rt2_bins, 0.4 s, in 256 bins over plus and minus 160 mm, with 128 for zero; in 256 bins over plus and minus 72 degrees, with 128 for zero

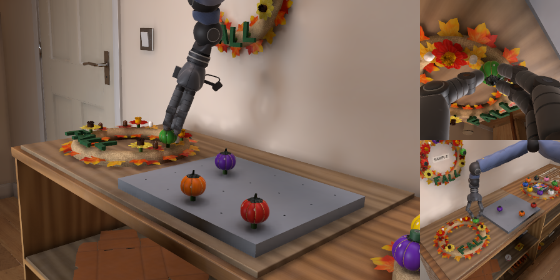R 859 -123 112, -15 29 -95, -91 -41 2, 19, tips 0 -21 176, 15 21 178, -15 21 177. Camera -162 -802 372, 85 47 -24, 49 -87 3

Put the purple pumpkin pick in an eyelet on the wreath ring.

0 122 117 153 128 128 123 162 128 122 128 128 134 129 128 133 127
